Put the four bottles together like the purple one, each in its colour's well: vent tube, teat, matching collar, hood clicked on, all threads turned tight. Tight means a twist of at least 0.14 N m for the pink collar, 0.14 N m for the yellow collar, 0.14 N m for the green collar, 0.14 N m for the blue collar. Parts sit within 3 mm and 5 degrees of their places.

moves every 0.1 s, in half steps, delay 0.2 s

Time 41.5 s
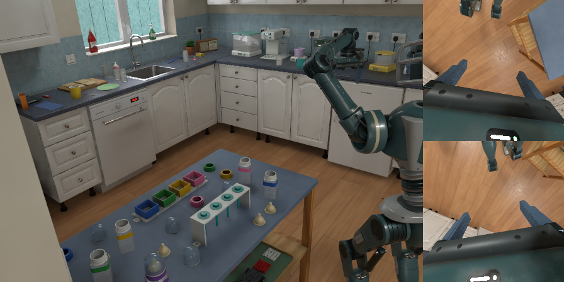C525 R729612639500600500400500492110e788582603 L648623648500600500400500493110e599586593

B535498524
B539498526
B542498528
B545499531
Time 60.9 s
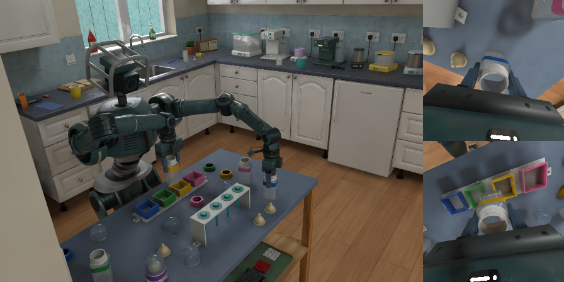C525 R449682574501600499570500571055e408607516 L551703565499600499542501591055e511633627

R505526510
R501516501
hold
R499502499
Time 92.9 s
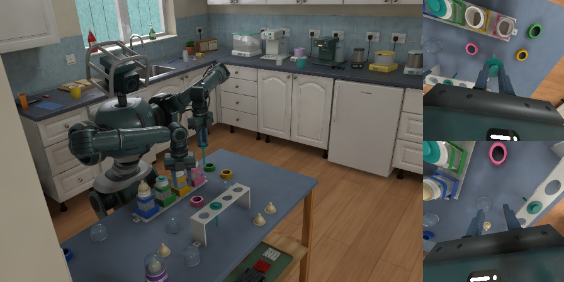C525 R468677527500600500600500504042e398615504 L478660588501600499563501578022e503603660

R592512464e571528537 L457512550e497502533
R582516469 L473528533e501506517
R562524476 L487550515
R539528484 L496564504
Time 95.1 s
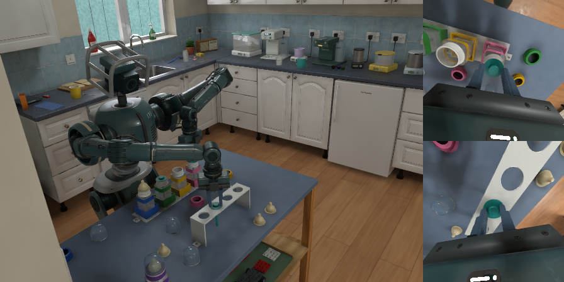C525 R492692517501600500600499503023e417629513 L468687600500600499562501578038e507610661

hold
R500502500500500500497
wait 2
L500488500500502500518
R500498500 L504476496499502499500
R500488500 L522476485497502497500
R500470500 L541482470497504497500
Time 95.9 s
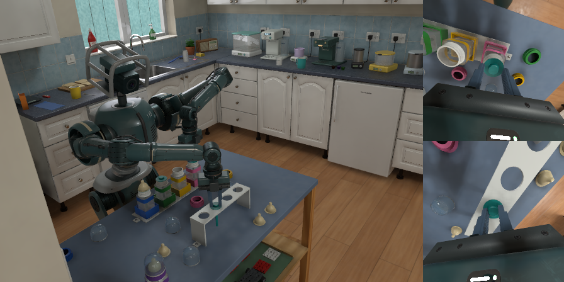C525 R492692517501600500600499503022e417629513 L468685600500600499563501578043e507610662

R500442500 L561494453498504496500
R500422500 L576504442498504496500e507508477
R500416500 L585508436496504496500e507510474
R500420503 L586508435496504496500e508514467
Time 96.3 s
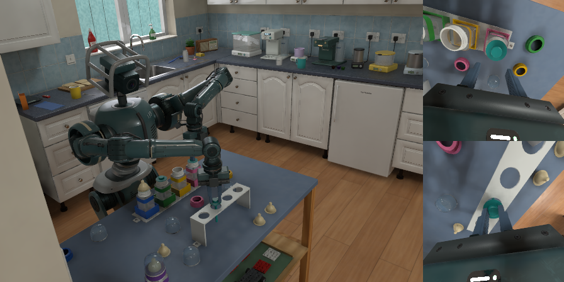C525 R492683517501600500600499503022e417624514 L479682592503600497565501576056e508611660

R493436510 L586510435497506494500e508514461
R484454523 L586510435497506494500e508514459
R468472547 L586510435496504496500e506516457
R455484570 L587510433496504496500e505518453
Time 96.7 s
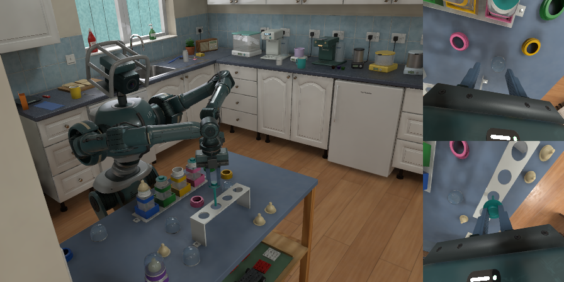C525 R491667518502600500600498503022e416617516 L498684578505600495568501573056e510614652

R448490585 L587508433494504495500e502518448
R444490589500500503500 L584508433494504495500
R441492592e476468503 L584510433496506496500
R442494594 L586510432496506496500
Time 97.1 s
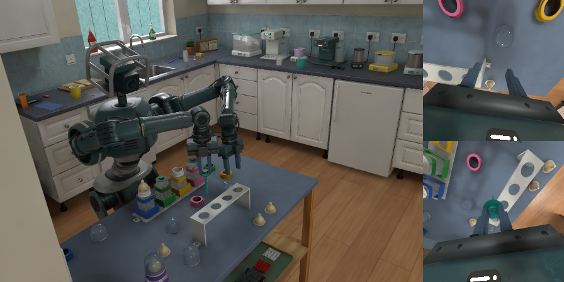C525 R483663532502600499600498503022e410612514 L514686565507599492570501572056e510617644

R442494594 L586514432495504493500
R444492592 L582524436495504493500
R444492592 L574538442496506496500e479548427
R444494592 L559550453496504496500e478550432
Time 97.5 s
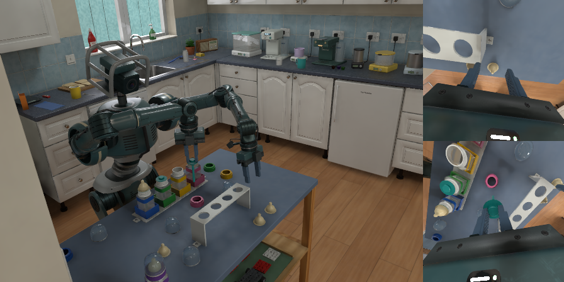C525 R469661555501600499600499503022e405604516 L535689549510599489573501569056e508628625

R445494588 L537550468494504495500e486540455
R452498578 L518546484496504496500e495532482
R463510559 L507534493
R475528539 L501520496
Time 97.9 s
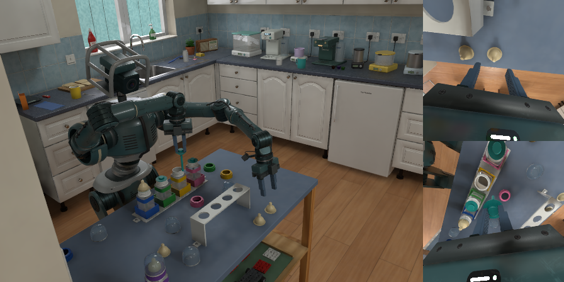C525 R458660572501600499600499504022e405599520 L546698541511598486575501566056e505635615

R488550519 L500508497499500499500
R497566506e517516502
R500564500
R501552499500502500500
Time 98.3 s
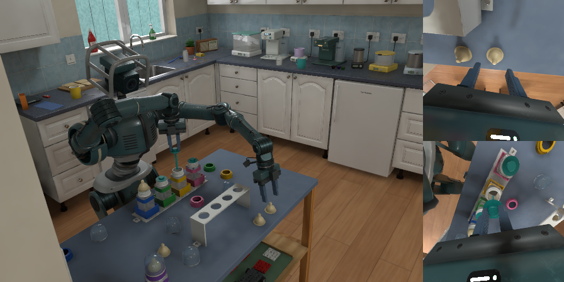C525 R452668582501600499600499504022e409600523 L547703540512598484575501566056e505639614

R501534499
R500518500
R500506500
R500502500
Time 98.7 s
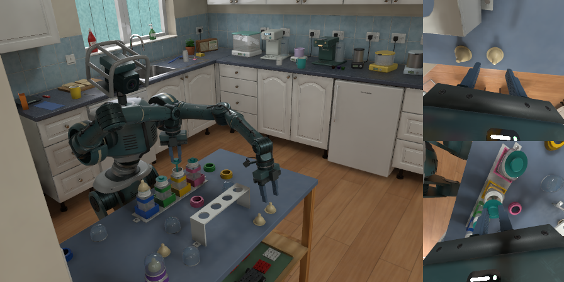C525 R452678582501600500600499503022e411602523 L547703540512598484575501566056e505639614

hold
hold
hold
R501528499 L501520501
R503554497 L501540501
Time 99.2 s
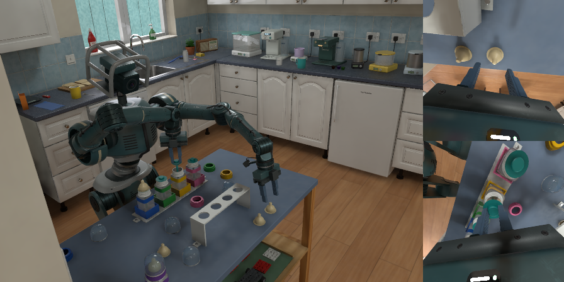C525 R452679582501600500600499503022e411602523 L547703540512598484575501566056e505639614

R501544499 L500550500
R500520500500500500516 L500544500
L499534501
R500498500 L500522500500500500473
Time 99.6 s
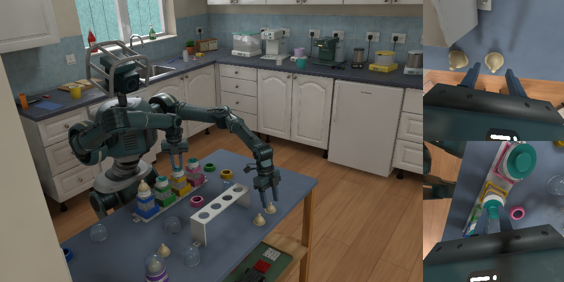C525 R453687581501600500600499503023e414606523 L547713540512598484575501566056e505644614

L500514500
L500506500
L500502500
hold
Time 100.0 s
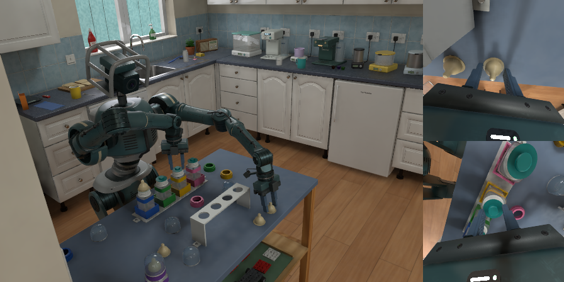C525 R452687581501600500600499503038e414606523 L547716540512598484575501566036e505646613

hold
hold
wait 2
R499486499500500500538 L500488500
R498470496 L499474501500498500500
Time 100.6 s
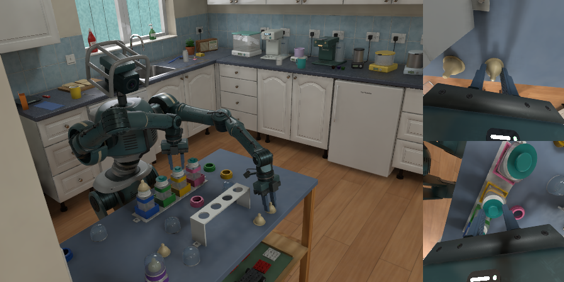C525 R452687581501600500600499503038e414606523 L547716540512598484575501566032e505646613

R495454485 L495458514500488500500e511462524
R487448467 L489450533500480500500e520444540
R474454442e438486458 L477448555500476500500
R463466418e422494443 L463452574501474501500
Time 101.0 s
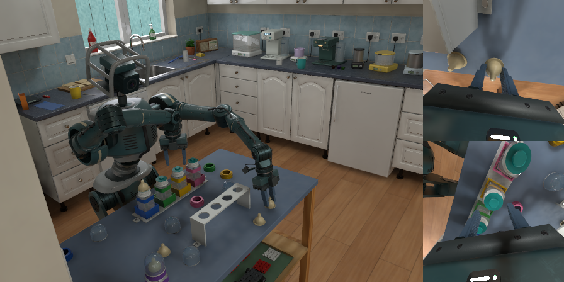C525 R451678577501600499600499503069e408603520 L546708543514598485570501572032e507638618

R453482409e413506438 L452460580501474501500
R444494409e408516441 L443466581501476501500
R439502410e402524444 L437468578500476503500
R436504410e397528450 L433468574500474503500
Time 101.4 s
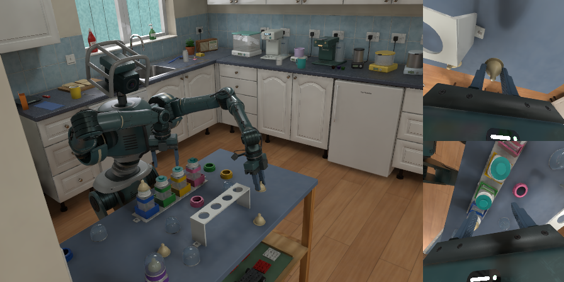C525 R443673561501600500600499503076e394603510 L537699558516598488556501583032e511627633

R433506413e393534460 L430468569503474503500
R431506416e391540469 L428468565503474503500
R429504417e386546477 L424468563501474501500
R427504420e386550489 L422468559501476501500
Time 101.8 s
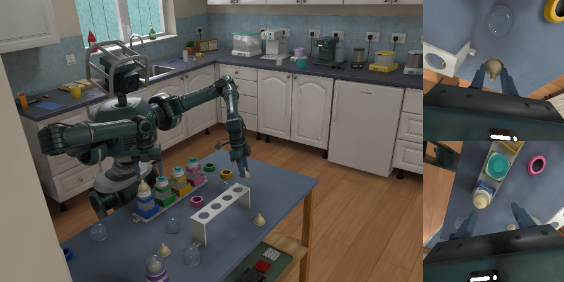C525 R426674539501600500600499503076e365612497 L520691576517598492537501593032e511616653

R424506420e388558499 L419466556501476501500
R422504422e390562508 L418466552501474501500
R421504423 L416468548501474501500
R420506425 L413466545500474503500
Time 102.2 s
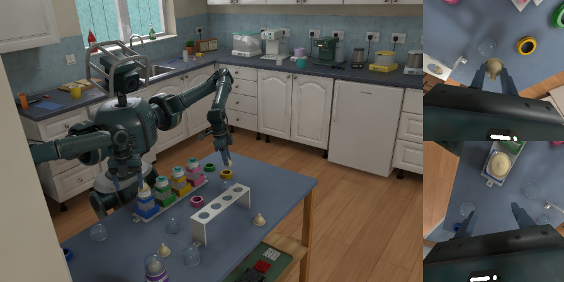C525 R409675522501600500600499503076e339625496 L503684588518598495519501598032e507610662

R417506428 L410466540500476503500
R414508431 L410468534501476501500
R413512432499498501500 L411474524501474501500
R413518435 L419482515501474501500
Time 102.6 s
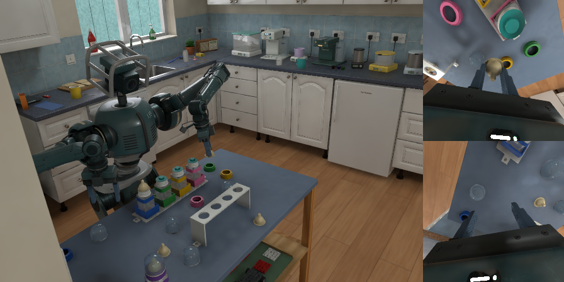C525 R391677507501600500600499503076e318642504 L483676598518598499500501600032e503604665

R413528441 L438496509500478503500
R412538445 L458508502500480503500
R418550453e445532567 L479514500
R424564461e450506568 L493514499e495494488
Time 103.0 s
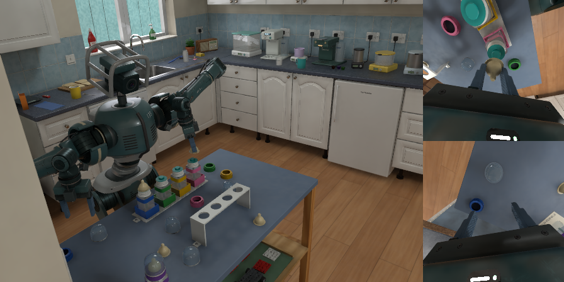C525 R372683494501600500600499504076e306656516 L469675600517599502482501598032e499598659

R438574471e456488560 L500508500500500500500
R455576481e470484545
R474568490499502499500e480488531
R488554495e490494518
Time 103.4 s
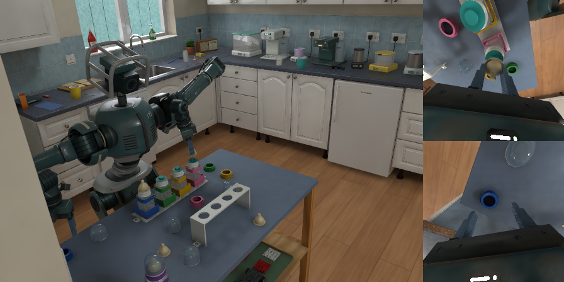C525 R358698488500600500600500504076e296655529 L468677600516599503481501598032e499597657

R496534499500500500500e497502506
R500518500
hold
R500502500
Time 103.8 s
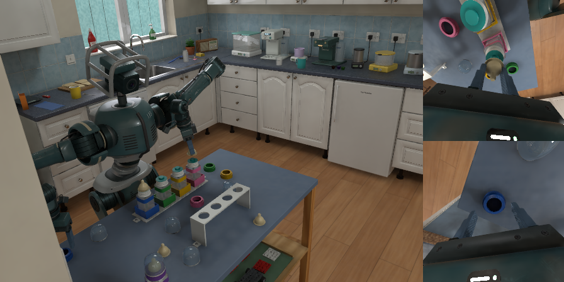C525 R356707487501600499600499503076e295655531 L468677600516599503481501598032e499597657

hold
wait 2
R501528501 L500514500
R503554503 L499530501501500499500
R503546500 L497536500
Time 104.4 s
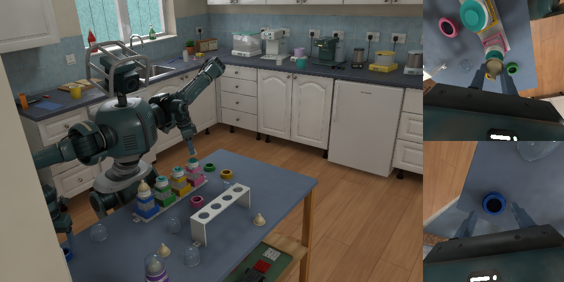C525 R356708487501600499600499503076e295655531 L468677600516599503481501598032e499597657

R501526499499500501479 L499532499
R500514500 L500524500
R500506500 L500514500500500500520
R500502500
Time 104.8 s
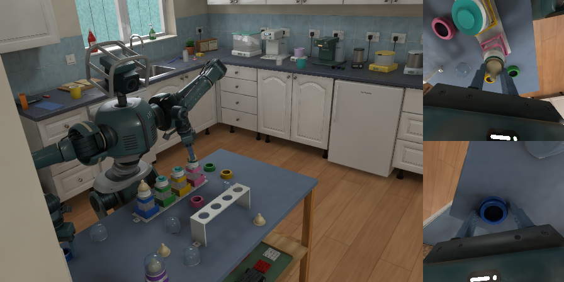C525 R357717488500600499600500503067e296653530 L468685600517598503481500598032e500598653

L500498500
hold
R500502500501500499496
hold
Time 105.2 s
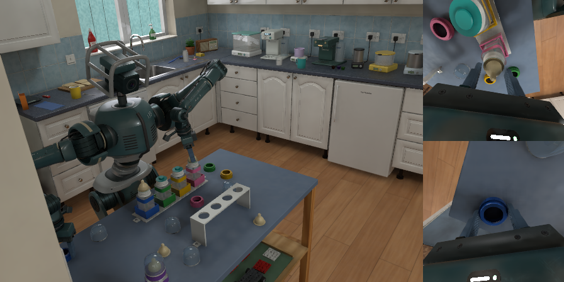C525 R357717488500600499600500503058e296653530 L468686600517598504481500598052e501599652

hold
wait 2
L500488500500500500524
L500474500
L500456500
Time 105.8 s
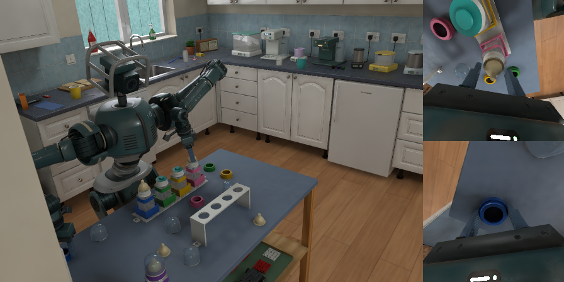C525 R357717488500600499600500503058e296653530 L468685600517598504481500598052e500599653

L500444497499502501500
L500450482499504504500
L502464464500504506500
L507484439500506506500e498494460
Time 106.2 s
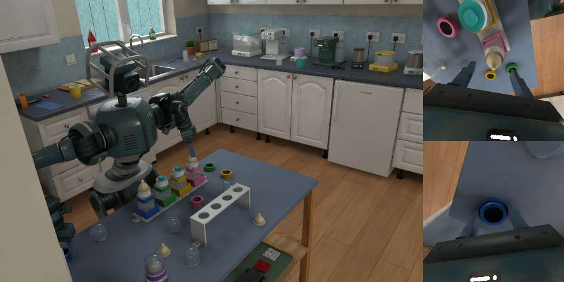C525 R357717488500600499600500503058e296653530 L468676600517599503481500598076e499597657

Re500508503 L510500417499506507500e498498436
L512514406499506507500
L512524403499508504500
L511540407499508504500
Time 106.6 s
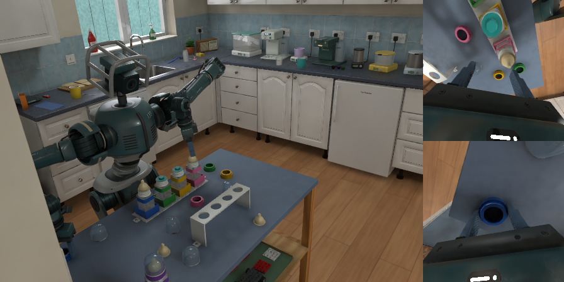C525 R357717488500600499600500503058e296654530 L469672588512599502485500599076e499596649

L510554417497506506500
L508572432499506507500
L507586447499506507500e507548442
L504588466497506506500e508546456
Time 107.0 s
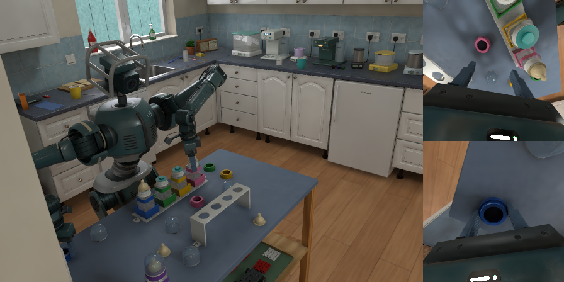C525 R357717488500600500600500503058e296654531 L472682566507600501491500600076e500605628

L502584480497506506500e510546468
L501570490499506504500
L500552494499506504500
L499532499
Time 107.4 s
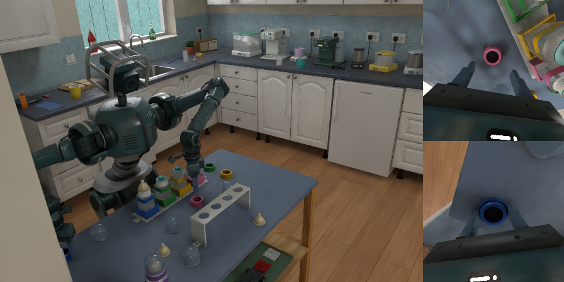C525 R357717488500600499600500503058e296654531 L472701559502600501496499600076e502615620

L499518501
hold
L500502500
hold
